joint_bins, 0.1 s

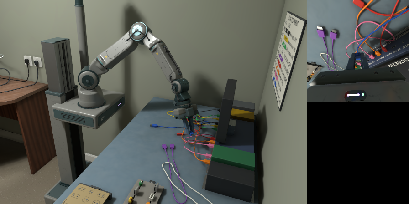R joints -25 45 -38 99 28 22 18, 670 -78 93, 36 -26 -90, 66 75 5, 15. Torso joints 521. Base. Camera 838 -1073 710, -31 85 -43, 93 36 3

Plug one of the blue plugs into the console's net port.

149 124 150 127 124 121 99 0 128 128 128 128
